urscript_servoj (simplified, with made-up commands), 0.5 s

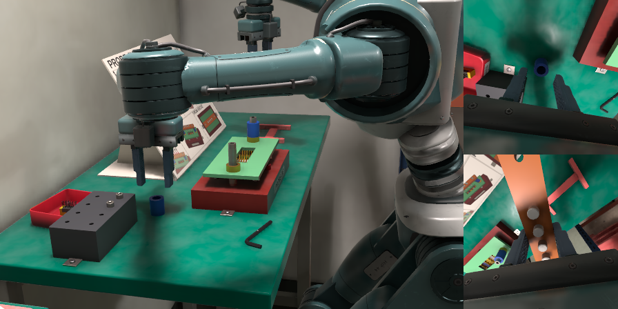R joints 89 79 -69 125 102 -106 -104, 333 -329 199, 0 0 -100, -47 -88 0, 40. L joints 90 36 -97 104 -92 84 -21, 443 125 69, 0 1 -100, -100 -1 0, 45. Torso joints 338. Base. Camera 38 1051 456, 25 -91 -32, -97 -25 -3
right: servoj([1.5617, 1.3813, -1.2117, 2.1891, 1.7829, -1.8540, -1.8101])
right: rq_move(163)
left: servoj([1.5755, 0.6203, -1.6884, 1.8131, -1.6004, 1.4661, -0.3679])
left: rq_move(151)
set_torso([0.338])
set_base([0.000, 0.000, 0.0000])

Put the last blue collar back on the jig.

right: servoj([1.5628, 1.3804, -1.2107, 2.1888, 1.7841, -1.8557, -1.8093])
right: rq_move(186)
left: servoj([1.5597, 0.6209, -1.6981, 1.8101, -1.6190, 1.4519, -0.3682])
